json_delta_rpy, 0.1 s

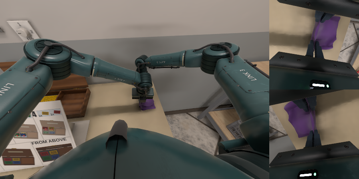R 503 -109 62, -13 1 -99, 7 100 0, 3. L 424 -98 63, 21 -3 -98, -14 -99 0, 6. Base. Head -8 48. Camera 108 -11 526, 66 -9 -74, -14 -99 0

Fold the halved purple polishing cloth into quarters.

{"right": {"position": {"x": 1.9, "y": 12.7, "z": -7.7}, "grip": 0.05}, "left": {"position": {"x": 2.0, "y": 12.5, "z": -7.9}, "grip": 0.05}}
